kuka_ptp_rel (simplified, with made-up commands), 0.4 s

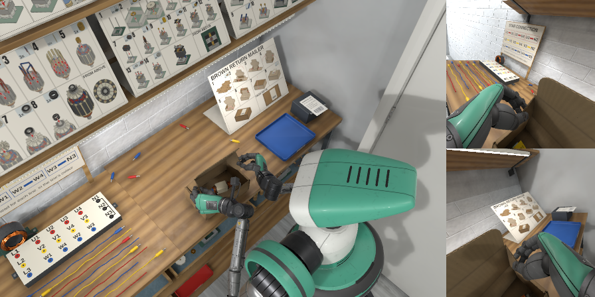R joints 27 30 -53 131 -34 -100 131, 485 -110 160, 80 24 -55, 36 -92 12, 0, tips 18 38 125, 24 56 126, 7 50 124, -10 43 56, -22 42 51. L joints 16 20 -41 129 -37 -85 116, 501 95 154, 76 -32 -57, -47 -87 -13, 0, tips 18 -40 124, 25 -58 126, 7 -52 124, -10 -42 56, -22 -42 51. Torso joints 235. Base. Camera -110 576 1410, 44 -43 -79, -69 -73 1

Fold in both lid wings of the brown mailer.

R: PTP_REL {A1 -4.88, A2 9.62, A3 -5.65, A4 0.10, A5 -8.91, A6 11.46, A7 9.26}
R: GRIP(0.4)
R: SET_thumb({thumb_x -1.4, thumb_y -0.6, thumb_z 0.1})
R: SET_middle({middle_x -0.6, middle_y 1.0, middle_z 0.4})
L: PTP_REL {A1 -6.42, A2 11.05, A3 -2.43, A4 -0.18, A5 -7.30, A6 13.71, A7 11.69}
L: GRIP(0.1)
L: SET_thumb({thumb_x -1.0, thumb_y 0.5, thumb_z 0.1})
SET_torso({t1 0.9})
